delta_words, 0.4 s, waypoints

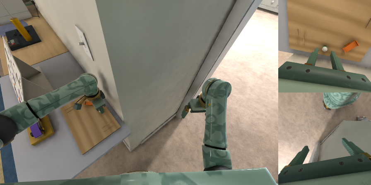R 279 570 276, 0 100 0, -100 0 -5, 110. L -213 601 333, -1 100 0, -62 -1 78, 40. Base. Camera 660, 0 81 59, 100 0 0

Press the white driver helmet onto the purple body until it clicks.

R right 0 L left 1 down 9 near 1 tipaway 0 B500500500
